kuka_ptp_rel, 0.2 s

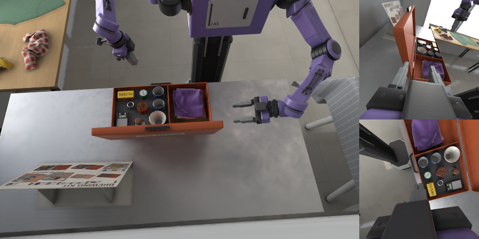R joints 68 132 114 134 -27 -98 -51, 256 -420 258, 4 30 -95, 99 -11 0, 1. L joints 60 35 118 88 -37 -69 -40, 525 -17 245, -11 -92 -37, -99 8 10, 53. Torso joints 837. Base. Camera 916 -259 1111, -40 2 -92, 7 100 -1

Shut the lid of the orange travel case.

R: PTP_REL {A1 0.01, A2 0.07, A3 0.13, A4 0.05, A5 0.14, A6 -0.09, A7 0.07}
R: GRIP(5.4)
L: PTP_REL {A1 -0.98, A2 -3.20, A3 1.86, A4 -5.55, A5 3.17, A6 0.83, A7 -1.48}
